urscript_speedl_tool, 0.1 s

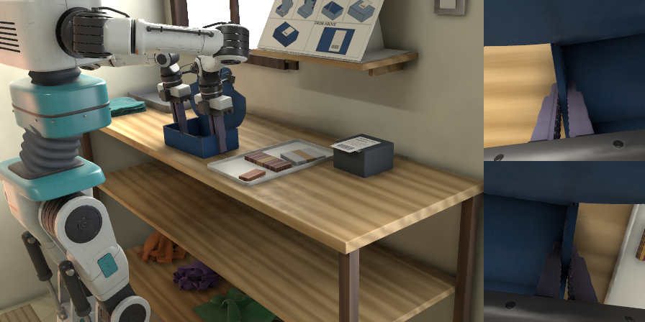R -97 530 1644, 7 99 7, 63 1 -78, 9. L -229 522 1808, 9 99 7, 63 0 -78, 10. Base. Camera 1350, -2 33 94, 100 6 0

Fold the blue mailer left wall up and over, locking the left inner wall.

speedl(in_tool([0.000, 0.000, 0.000, 0.00, 0.00, 0.00]), a=5) # right
rq_move(241) # right
speedl(in_tool([0.001, 0.000, 0.005, 0.00, 0.00, 0.00]), a=5) # left
rq_move(242) # left
set_base([0.000, 0.000, 0.00])
